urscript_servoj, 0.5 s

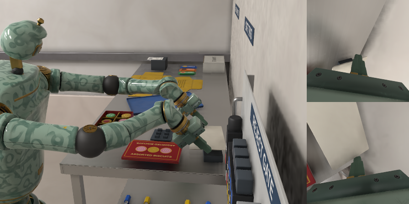R joints 99 12 -82 60 67 -72 -7, 794 -80 79, 70 4 -71, 71 -16 69, 0. L joints 93 19 -68 57 -146 66 110, 814 141 79, 69 -16 -71, 72 4 69, 0. Torso joints 181. Base. Camera 623 -1121 651, -1 94 -35, 100 0 -3
servoj([1.7288, 0.2089, -1.4260, 1.0404, 1.1684, -1.2630, -0.1168]) # right
rq_move(255) # right
servoj([1.6286, 0.3265, -1.1935, 1.0001, -2.5535, 1.1460, 1.9209]) # left
rq_move(255) # left
set_torso([0.181])
set_base([0.000, 0.000, 0.0000])

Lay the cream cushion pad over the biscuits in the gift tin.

servoj([1.7088, 0.2328, -1.4595, 1.4683, 1.1822, -1.6598, 0.4251]) # right
servoj([1.5332, 0.6516, -1.1722, 1.4951, -2.5265, 1.2182, 1.9454]) # left
set_base([0.000, 0.000, 0.0002])
